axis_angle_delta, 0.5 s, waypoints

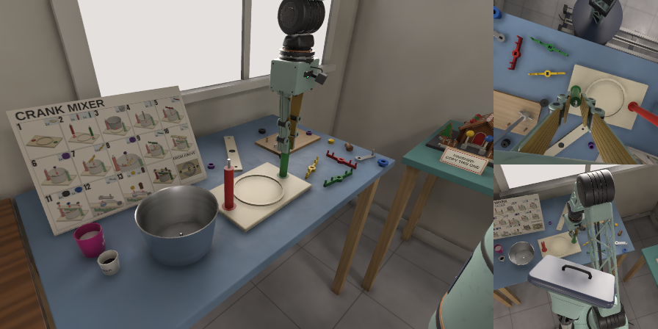R 610 182 131, 0 0 -100, -47 88 0, 23. Base. Camera -10 607 488, 78 -37 -51, -41 -91 3

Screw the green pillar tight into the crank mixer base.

position: 0.0 0.0 0.0; rotation: -0.21 0.00 0.98 0.1; gripper: 3.4
